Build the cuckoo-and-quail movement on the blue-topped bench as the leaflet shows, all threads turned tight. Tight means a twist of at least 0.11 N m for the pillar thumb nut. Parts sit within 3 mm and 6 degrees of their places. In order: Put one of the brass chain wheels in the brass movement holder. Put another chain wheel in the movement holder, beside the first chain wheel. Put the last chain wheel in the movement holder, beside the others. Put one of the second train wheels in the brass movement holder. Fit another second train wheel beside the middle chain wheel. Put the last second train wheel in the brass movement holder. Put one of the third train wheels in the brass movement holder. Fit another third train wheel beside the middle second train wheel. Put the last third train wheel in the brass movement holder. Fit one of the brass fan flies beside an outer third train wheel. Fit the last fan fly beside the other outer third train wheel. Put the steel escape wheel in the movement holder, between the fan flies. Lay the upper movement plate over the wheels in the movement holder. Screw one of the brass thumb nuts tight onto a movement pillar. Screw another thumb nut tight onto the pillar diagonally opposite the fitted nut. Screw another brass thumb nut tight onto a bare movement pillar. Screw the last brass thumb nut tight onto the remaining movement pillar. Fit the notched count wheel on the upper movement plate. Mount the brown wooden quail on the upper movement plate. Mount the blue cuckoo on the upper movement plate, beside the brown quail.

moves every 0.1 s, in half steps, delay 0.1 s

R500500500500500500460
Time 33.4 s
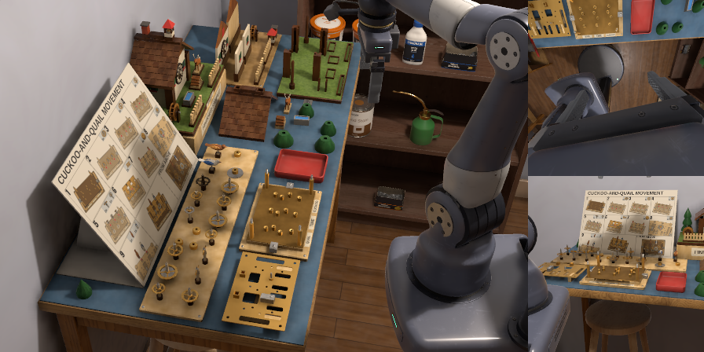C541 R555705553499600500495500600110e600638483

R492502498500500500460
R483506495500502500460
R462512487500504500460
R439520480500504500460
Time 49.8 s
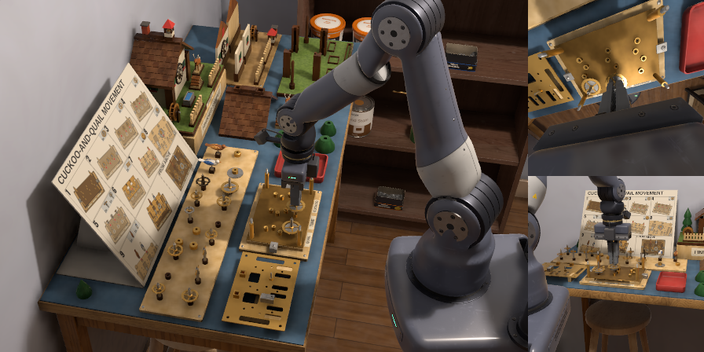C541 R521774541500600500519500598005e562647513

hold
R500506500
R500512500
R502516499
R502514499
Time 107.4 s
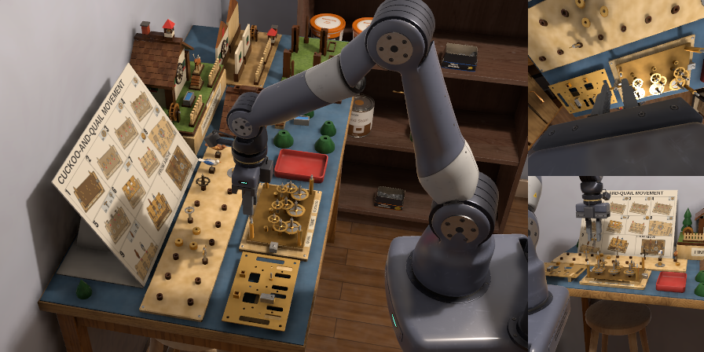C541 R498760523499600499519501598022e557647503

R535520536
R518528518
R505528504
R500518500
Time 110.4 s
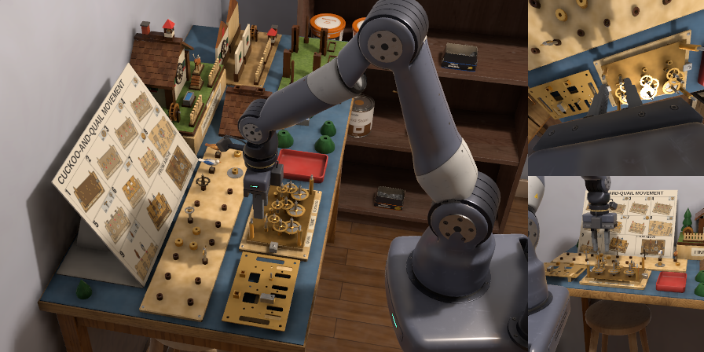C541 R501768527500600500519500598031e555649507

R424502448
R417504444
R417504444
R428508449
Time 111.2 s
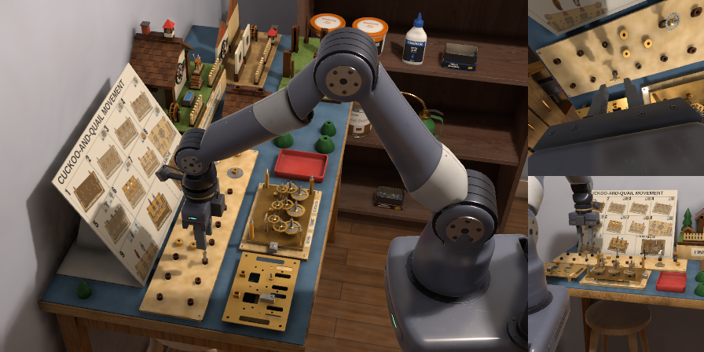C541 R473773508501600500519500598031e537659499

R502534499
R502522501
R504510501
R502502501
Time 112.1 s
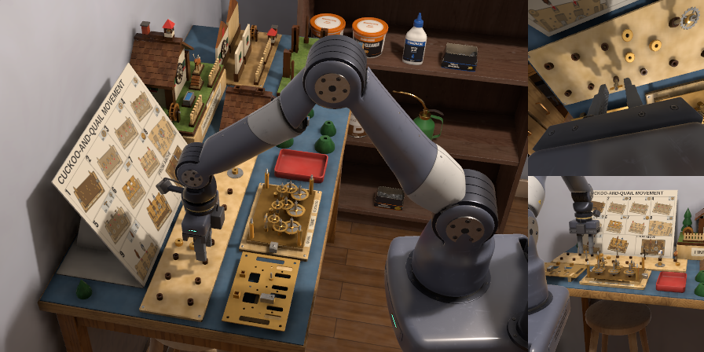C541 R473780508501600500519500598031e533663500

hold
hold
hold
R500492500
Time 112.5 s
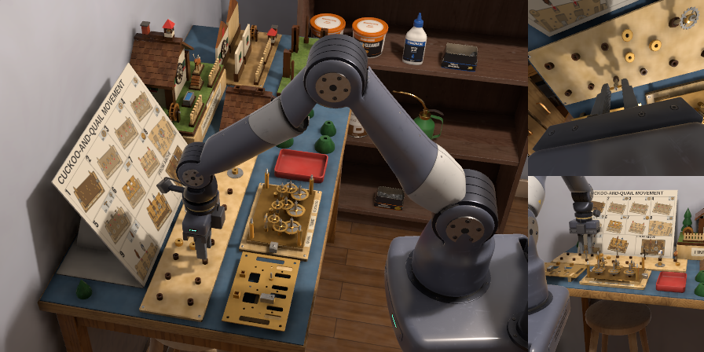C541 R473779508500600499519501598022e533663500

R500480500502500501494
R502460501
R502436501
R505424506
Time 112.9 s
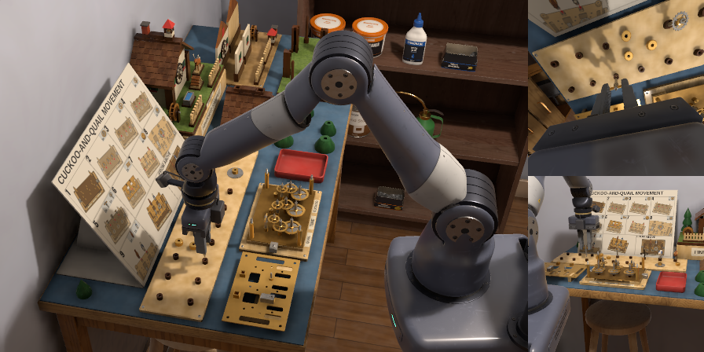C541 R473773508499600500519500598022e535661499

R511432514
R524452530
R539474551
R553492568
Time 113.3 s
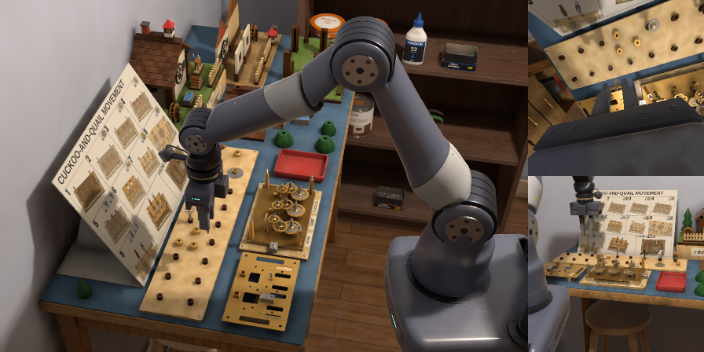C541 R476761513499600500519500598022e543655500

R562498579
R564498584501500498500
R566498585
R564498584
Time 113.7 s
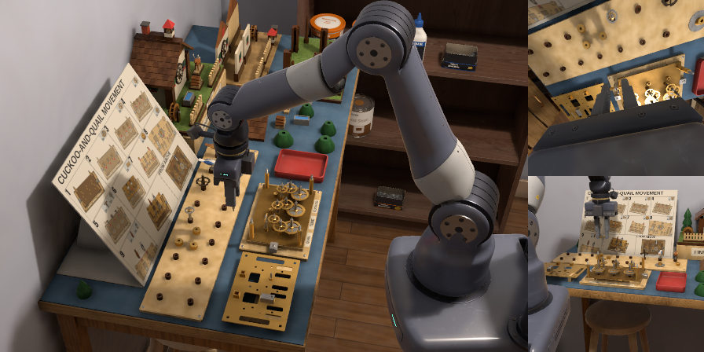C541 R487760527500600500519500598022e551651506

R564500584500500500500
R561500581
R562498579
R553504566
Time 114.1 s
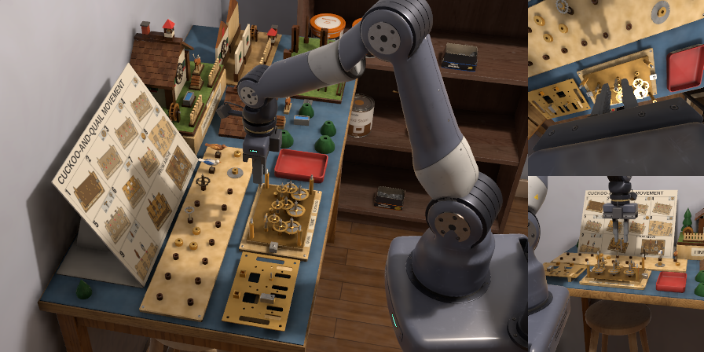C541 R501760546500600500519500598022e557649513

R538516547
R522526530
R509528511
R501522502
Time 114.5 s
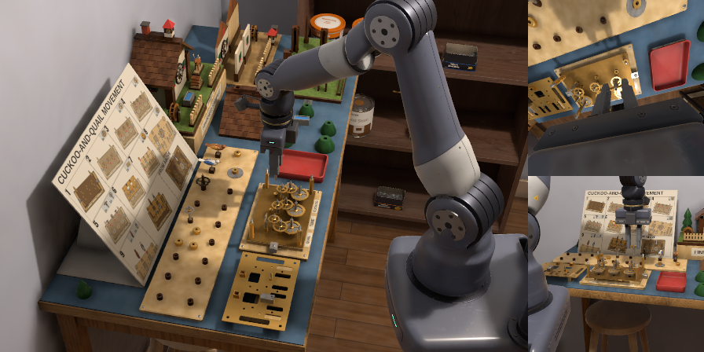C541 R509764557500600500519500598022e560650518

R501514498
hold
hold
hold
R500510500
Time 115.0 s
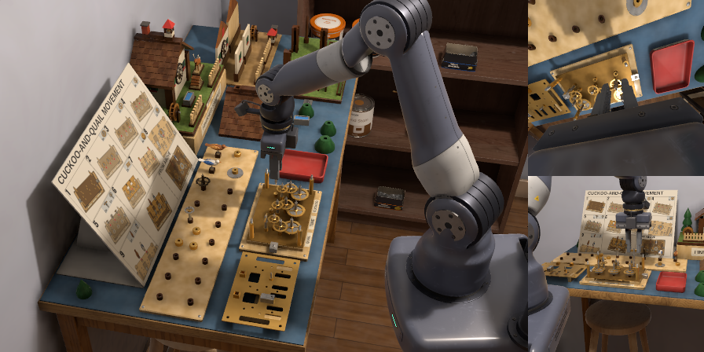C541 R510767557500600500519500598022e558651520

R502522501
R502532501
R500532500
R501526498
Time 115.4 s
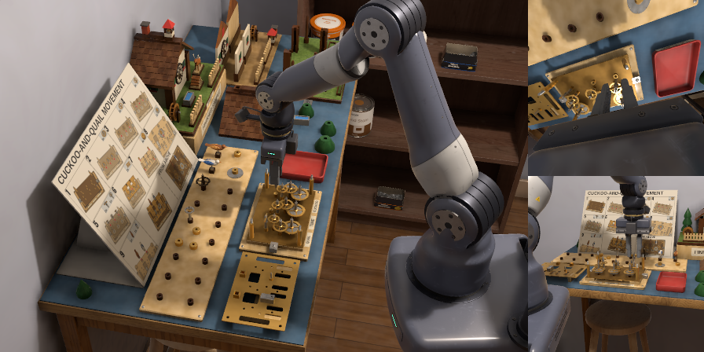C541 R510771557500600500519500598022e556653521

R501518498
R500512500
R502508501
hold
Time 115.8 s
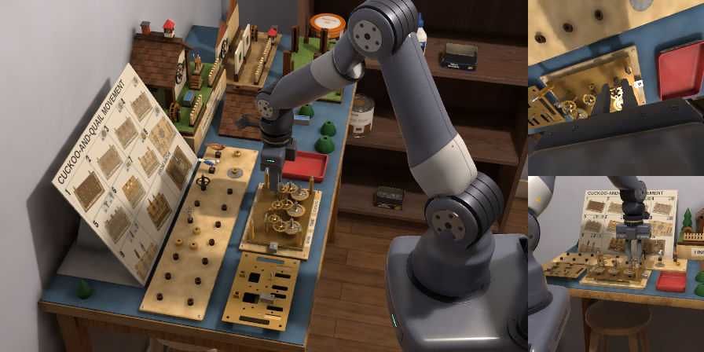C541 R509776557500600500519500598022e554655523

hold
R502502501500500500510
R502502501500500500508
hold
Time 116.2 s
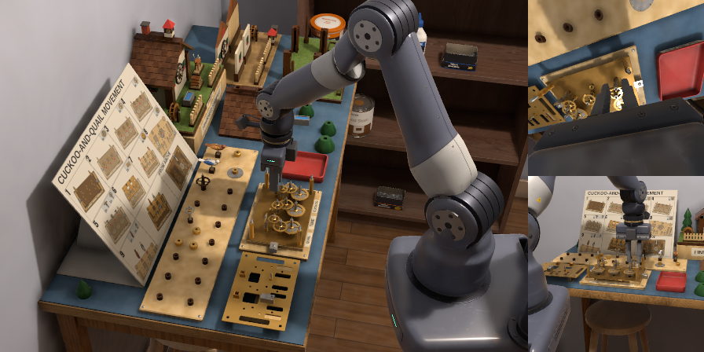C541 R509776557500600500519500598027e554655523

hold
R501492498
R501480498
R496468499
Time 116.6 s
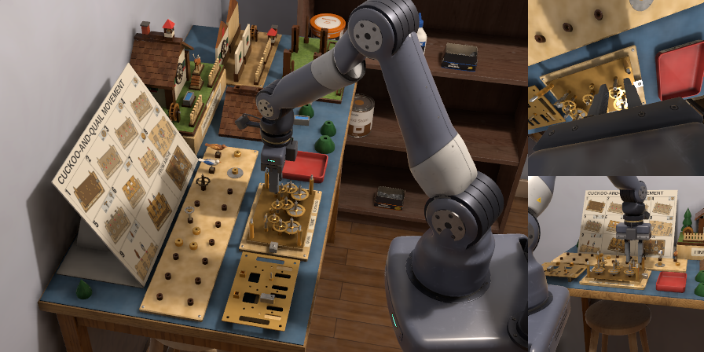C541 R510775557500600500519500598030e554655523

R489456497
R472462488
R446480477
R423496471
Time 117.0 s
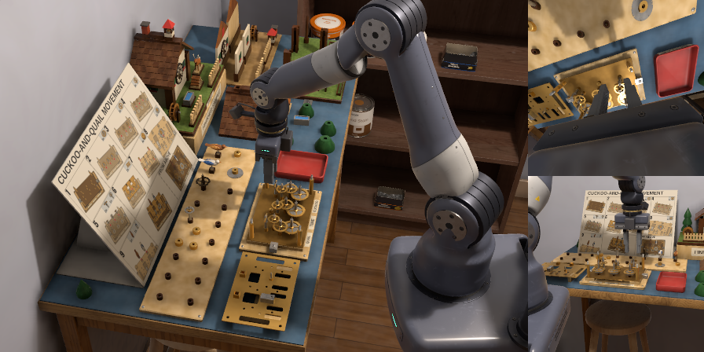C541 R505768555500600500519500598030e556652520

R412502467
R407502463
R403502460
R403504460
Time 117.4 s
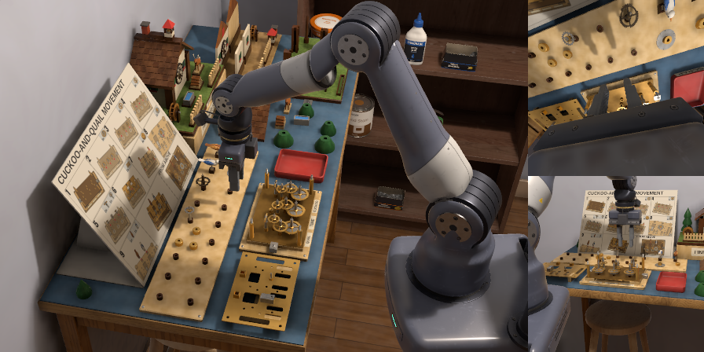C541 R485768548500600500519500598030e546657518

R405504463
R417506469
R435510474
R461522484
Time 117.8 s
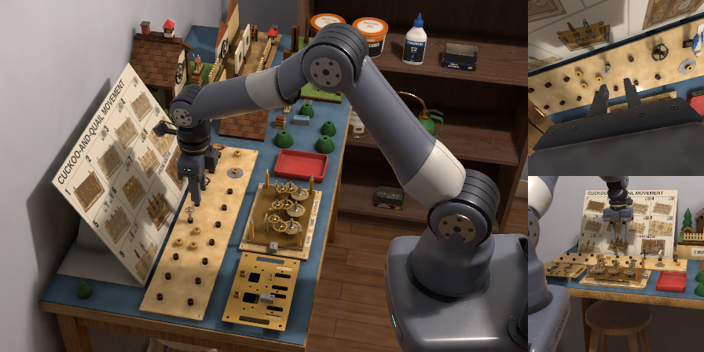C541 R466769540500600500519500598030e534666515

R483538493
R497542497
R502532501
R502520501
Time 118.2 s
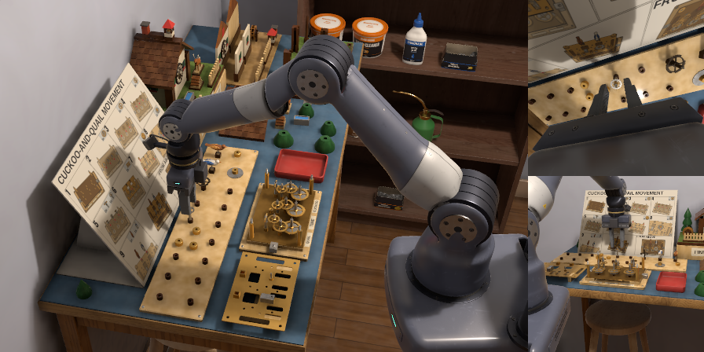C541 R462777539500600500519500598030e528672515

R502512501
hold
hold
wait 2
R502498501500500500484
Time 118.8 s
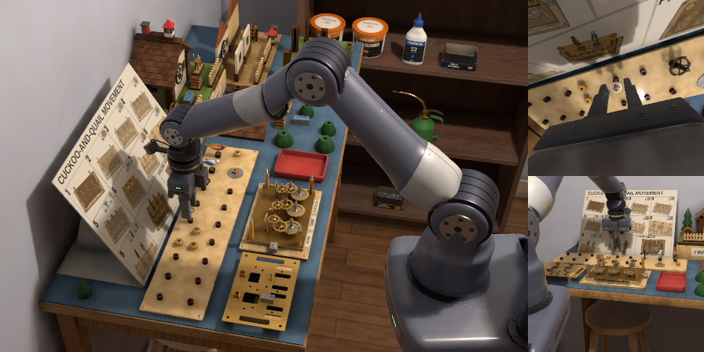C541 R462780539500600500519500598030e527673516

hold
hold
hold
hold
R502488499
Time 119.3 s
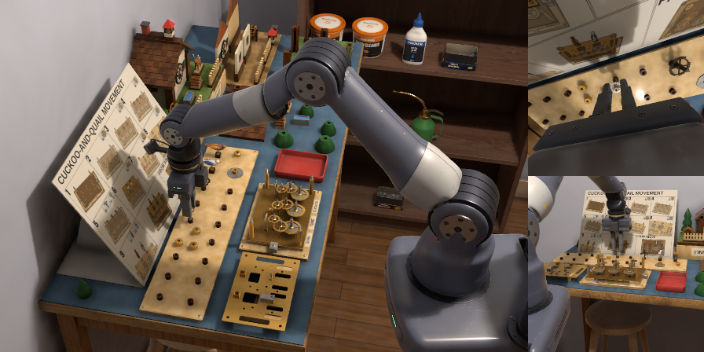C541 R462779539500600500519500598018e527673516

R502474499500500500494
R502450501
R502430501
R508428500
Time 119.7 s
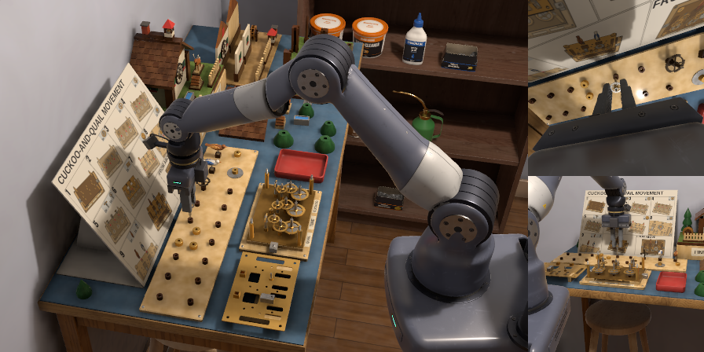C541 R462774539500600500519500598018e529671515

R520440502
R544462505
R567478508
R587490510
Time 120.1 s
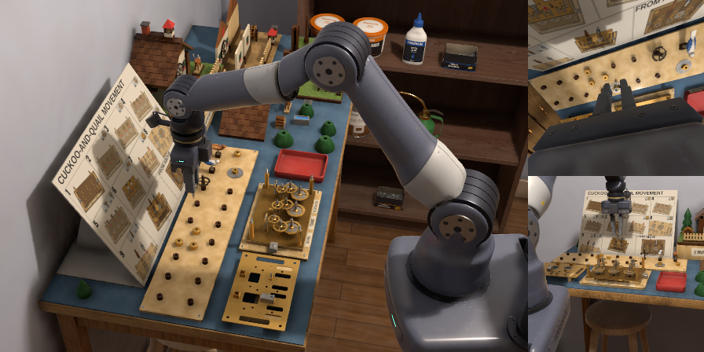C541 R466762539500600500519500598018e536663513

R597496511
R601498512
R601498512
R597498511
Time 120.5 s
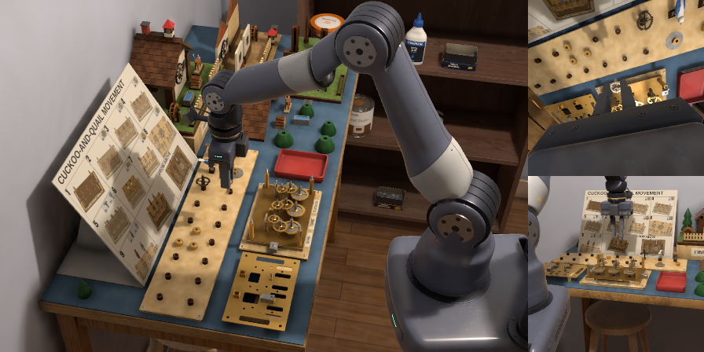C541 R483761541499600500519500598018e549654513

R589502510
R567512508
R543522504
R520526502
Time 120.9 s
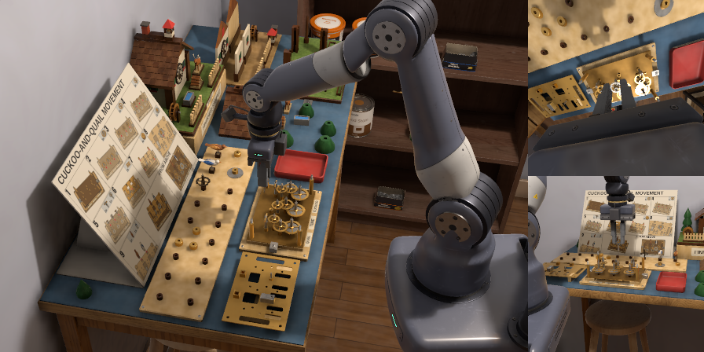C541 R504762544499600500519500598018e559648512

R506526500
R501518498
R500508500
hold
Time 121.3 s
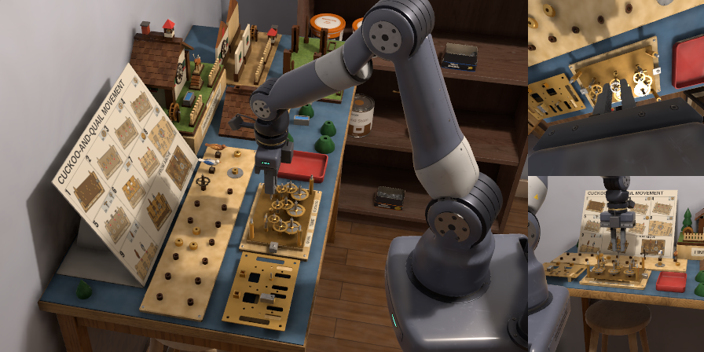C541 R507767544500600500519500598018e558649513

hold
hold
R500510500
R501522498
R501530498
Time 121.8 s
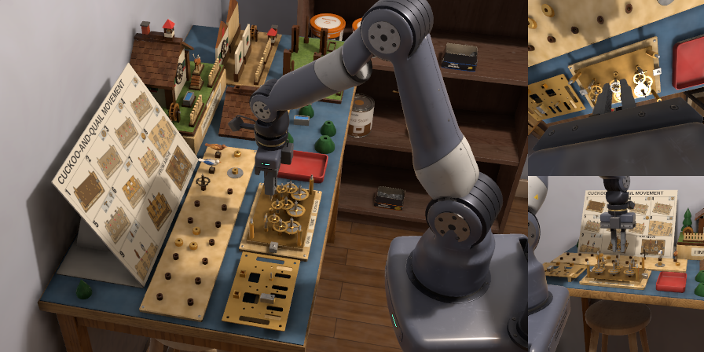C541 R507768544500600500519500598018e557650514

R500530500
R502526501
R502520501
R502512501
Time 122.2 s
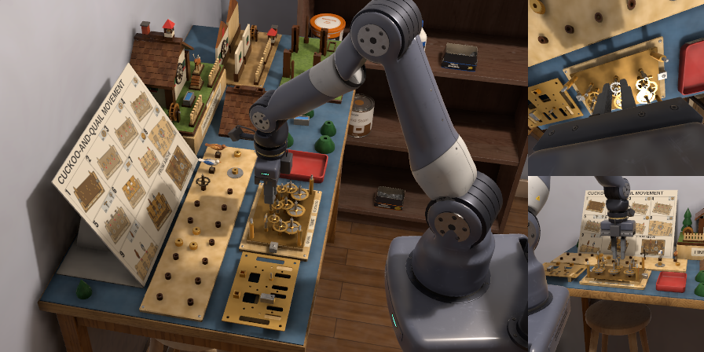C541 R507774544500600500519500598018e554652516

R501506498
hold
hold
R502502501500500500510
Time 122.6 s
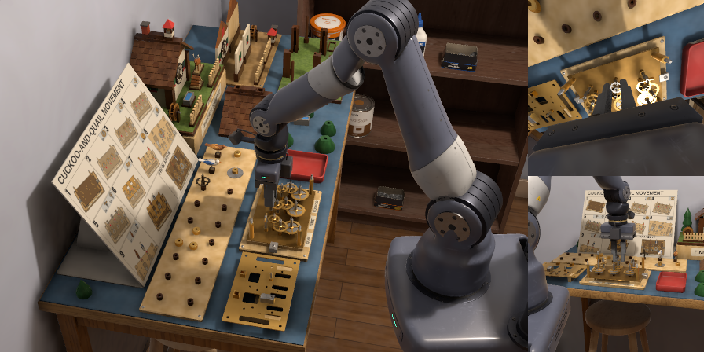C541 R507776544500600500519500598018e553653516

hold
R500500500
hold
R501492498
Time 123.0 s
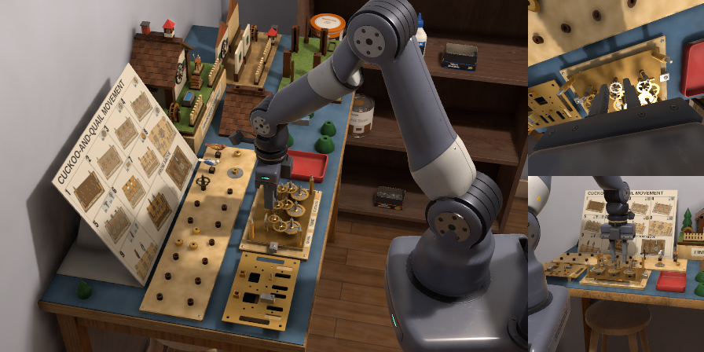C541 R507777544500600500519500598028e552653517

R502480501
R501466496
R500458485
R500462465
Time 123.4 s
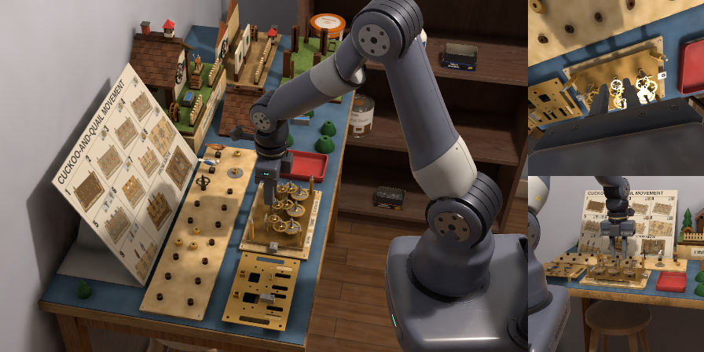C541 R507773544500600500519500598028e555651515

R500480437
R497494413
R497500401
R498502395
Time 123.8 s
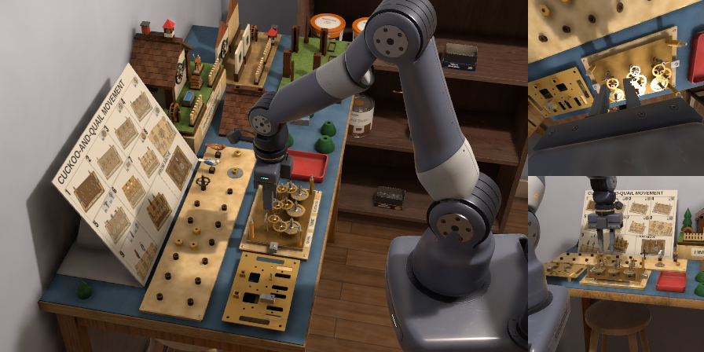C541 R506768531500600500519500598028e558647507

R497502393
R497502393
R497502393
R496502394
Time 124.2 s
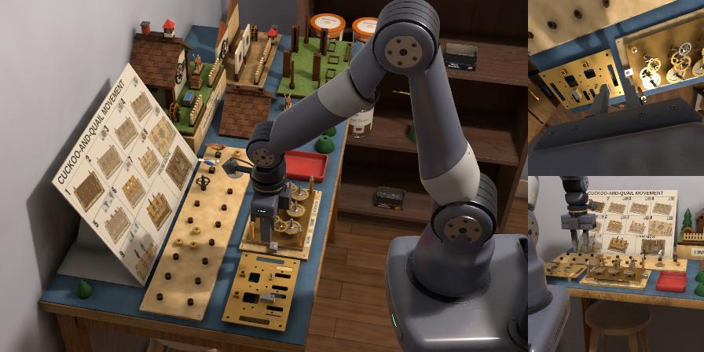C541 R506768508500600501519499598028e559646497

R496502396
R497508413
R499516435
R499526462
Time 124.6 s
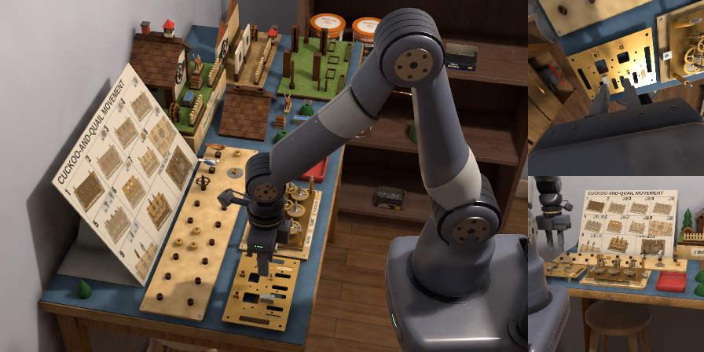C541 R505769486500600501519499598028e558646489

R500530487
R501526498
R499514502
R501504502
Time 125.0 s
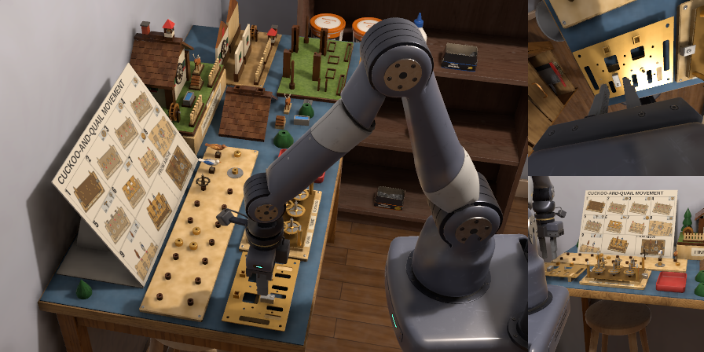C541 R505775481500600500520500598028e553648486

hold
hold
R500500500
hold
R500504500
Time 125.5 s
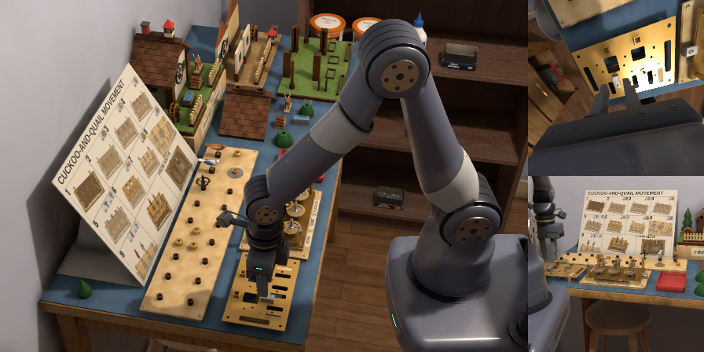C541 R505776481500600500519500598028e553648486

R502512501
R504524501
R502534501
R502534501
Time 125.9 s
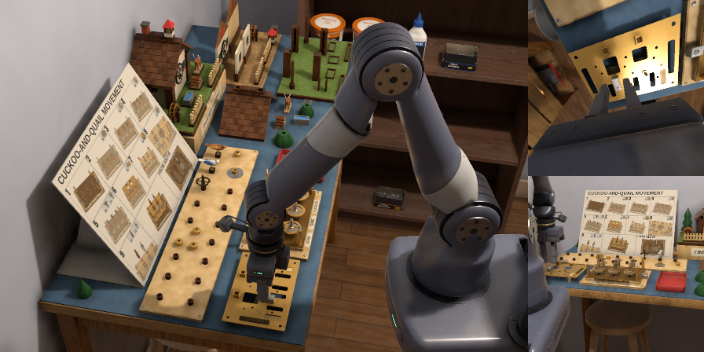C541 R505780481500600500519500598028e550650486

R502526501
R502514501
R501508502
hold
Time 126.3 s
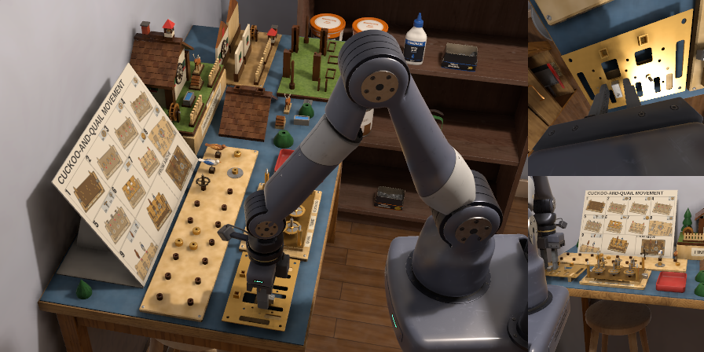C541 R505784481500600500520500598028e546653486

hold
hold
R500498500500498500472
hold
hold
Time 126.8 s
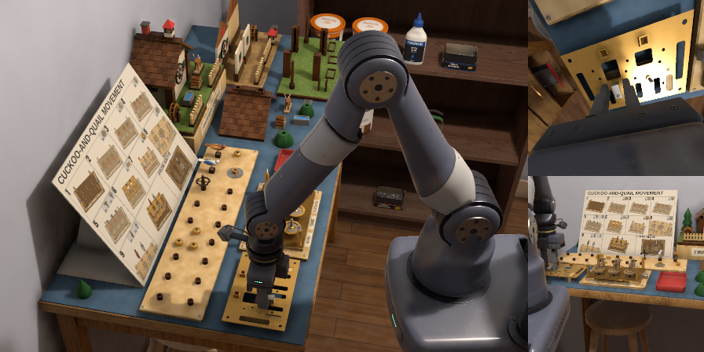C541 R505785481500600500519500598022e545653486

R502500501
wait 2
R502494501
R502480501
R499456502
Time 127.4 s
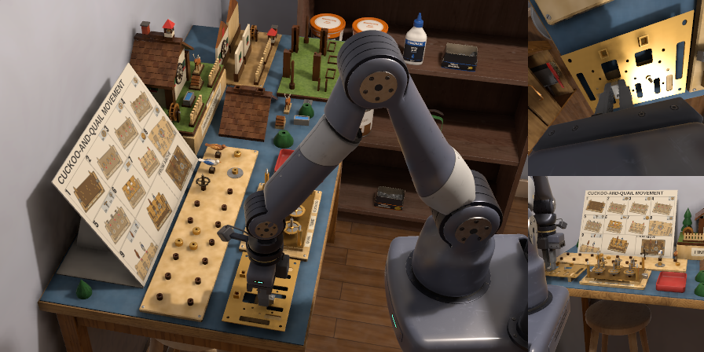C541 R505785481500600500519500598013e546653486

R499430502
R502416507
R504422516
R506448535
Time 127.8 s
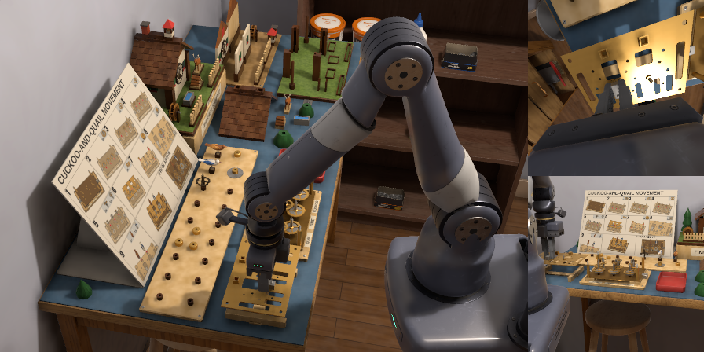C541 R505774481500600500519500598013e556647487

R511472562
R518488585
R521496598
R520498606
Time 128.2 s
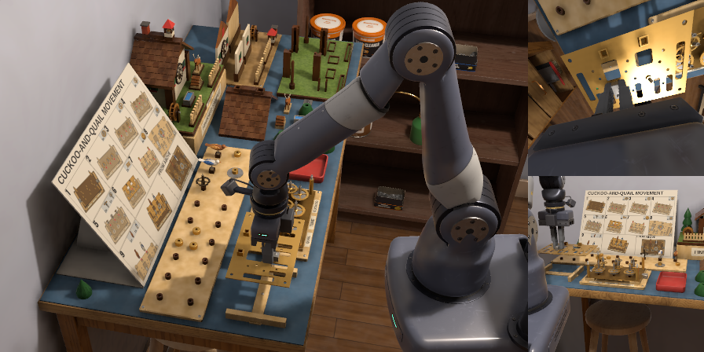C541 R507765494500600499518501598013e563644492

R520498606502502501500
R520498606
R520498608
R519498598
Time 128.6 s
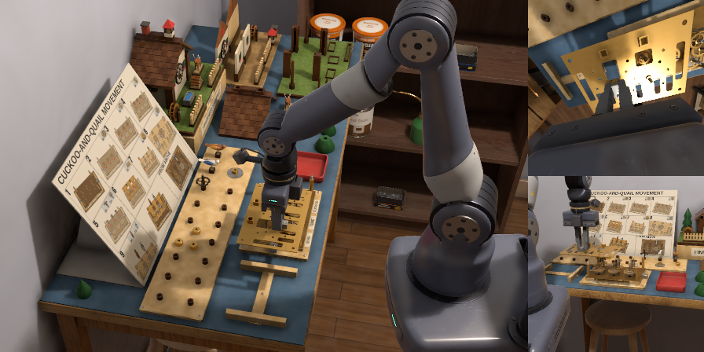C541 R511765516500600499519501598013e565644500

R515500582
R510506557
R506516527
R502516509
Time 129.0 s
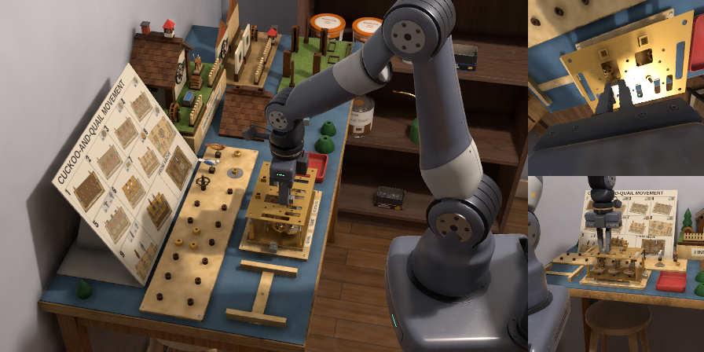C541 R515765534500600500519500598013e565645507

R501510502500500500500
R500502500
hold
R500498500
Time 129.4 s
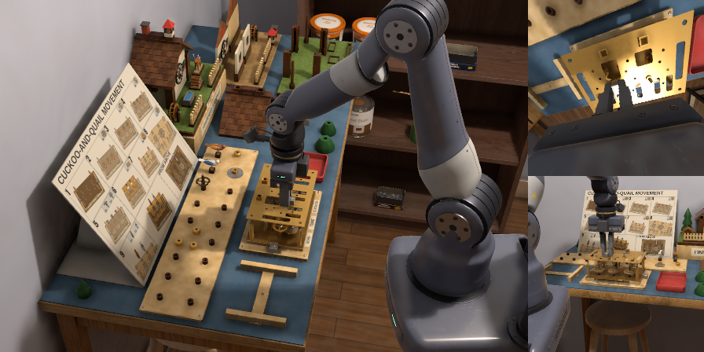C541 R515768535500600499519500598013e563646509

hold
hold
R500496500502500501500
hold
hold
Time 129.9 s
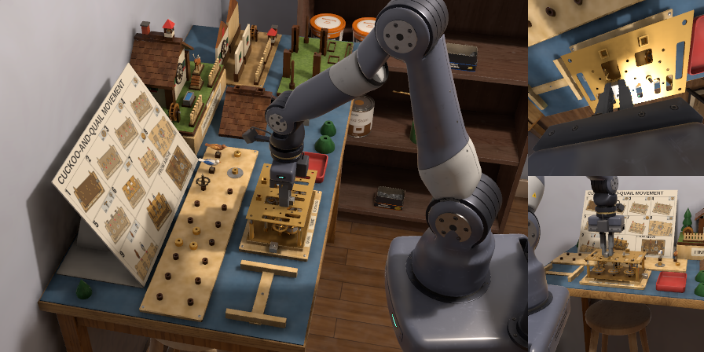C541 R515768535500600500519500598013e563646509

R502498501
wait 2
R500504500
R500510500
R501512498
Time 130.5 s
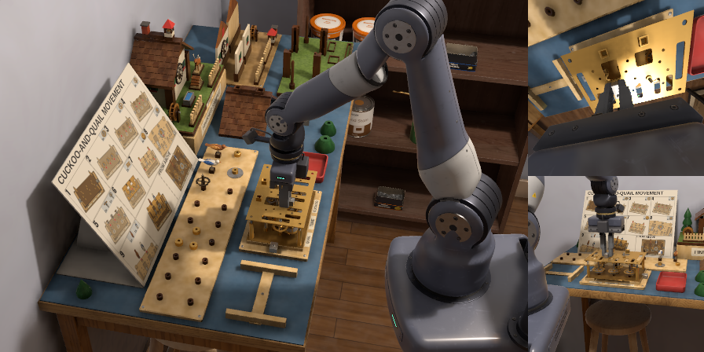C541 R515769535500600500519500598013e562646509

R502512499
R502510501
hold
R500500500
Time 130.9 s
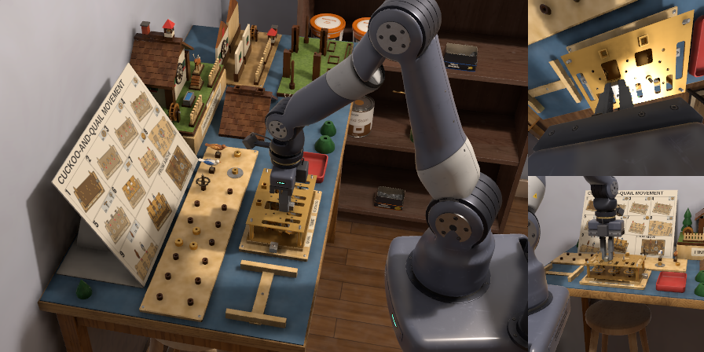C541 R515772535500600500519500598013e560647510

hold
hold
R502496501
hold
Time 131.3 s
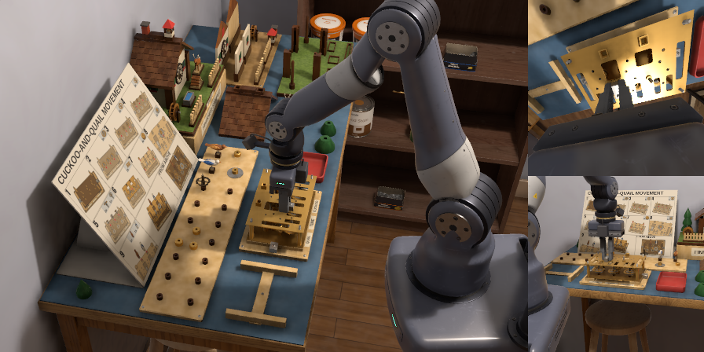C541 R515772535500600500519500598013e560647510

hold
R500498500
R500502500
hold
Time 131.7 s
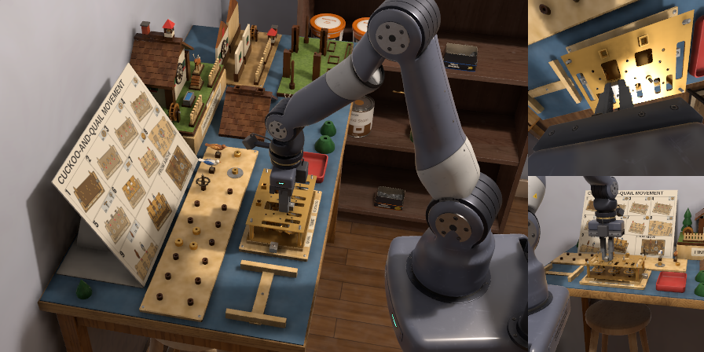C541 R515772535500600500519500598013e560647510

R502500501
R502500501
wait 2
R502502501500498500511
hold
R500502500500500500500
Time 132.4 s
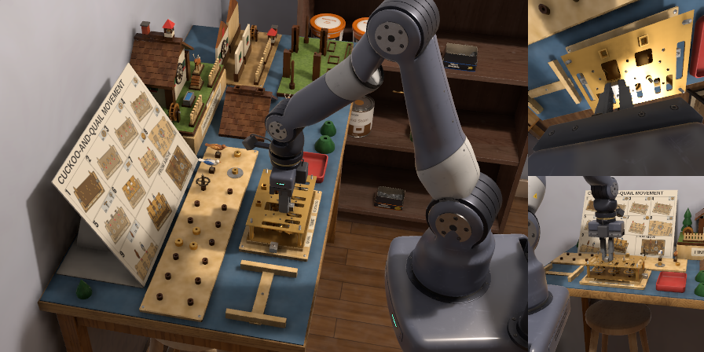C541 R515773535500600500519500598014e559648510

hold
R501496498
R502484499
R496474499
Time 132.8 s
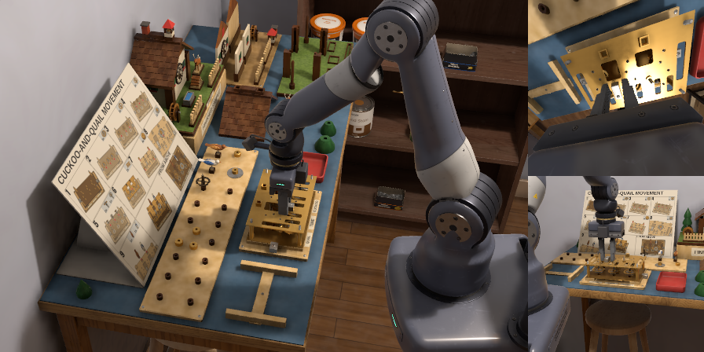C541 R515773535500600500519500598024e559648510

R479472500
R457476497
R427488493
R405500488
